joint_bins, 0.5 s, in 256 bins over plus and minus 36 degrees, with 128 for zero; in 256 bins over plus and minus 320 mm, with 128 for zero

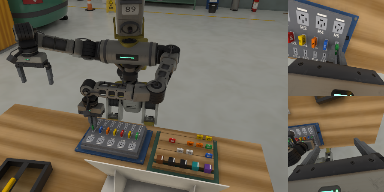R joints 128 62 -100 96 -69 111 -143, 400 -330 315, 0 0 -100, 0 -100 0, 110. L joints 79 -7 -85 81 78 -94 81, 373 -122 73, 0 0 -100, -11 -99 0, 8. Torso joints 426. Base. Camera 1177 208 790, -83 -9 -55, -12 99 1

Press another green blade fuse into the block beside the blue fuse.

128 128 128 128 128 128 128 255 124 128 125 126 125 132 126 0 128 128 128 128
